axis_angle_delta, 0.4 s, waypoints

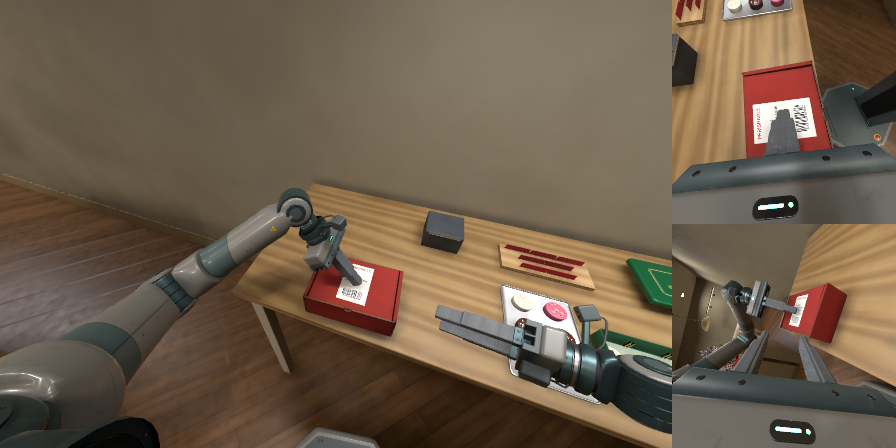R 387 -159 195, 39 87 -31, 11 -38 -92, 56. L 509 24 102, -9 -57 -82, -99 15 0, 0. Base. Camera 135 12 666, 71 12 -70, 17 -99 0

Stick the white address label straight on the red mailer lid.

right position: 0.0 -0.2 0.0; rotation: -0.66 -0.48 0.58 0.4; gripper: 9.0
left position: -2.0 0.3 1.2
base: 0.0 0.0 0.0
